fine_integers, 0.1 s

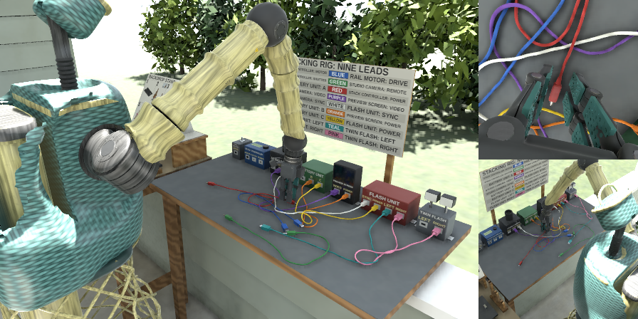R 719 -224 35, -2 9 -100, 97 23 0, 27. Base. Camera -338 -1051 739, 64 67 -38, 71 -70 -2
71870,-22428,3484,-19063,-24037,-861,2717,0,0,0

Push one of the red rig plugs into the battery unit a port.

71892,-22350,2657,-19078,-24051,-873,2719,-1,0,-2
